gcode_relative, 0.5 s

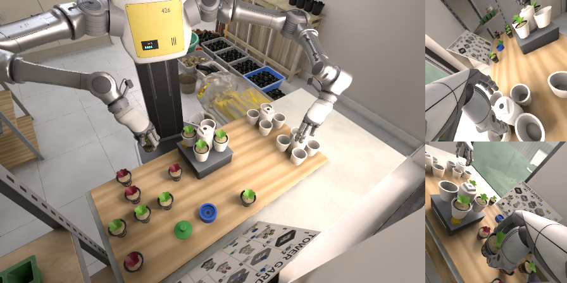R 543 -169 187, 0 0 -100, 82 57 0, 39, tips 14 21 134, 26 76 135, 6 76 135, -11 45 62. L 666 434 129, 0 0 -100, -53 85 0, 75, tips 11 -5 134, 25 -97 136, 7 -97 136, -11 -43 71. Camera 1094 -166 795, -59 27 -76, 38 92 3

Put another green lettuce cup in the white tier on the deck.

T1 G91 G1 X-15.2 Y97.8 Z57.1 A0.2 B0.1 C3.2 S24.7
T1 M100 (ring) 0.0 2.2 -1.1
T2 G91 G1 X0.0 Y-0.1 Z0.0 A0.0 B0.0 C0.0 S75.5
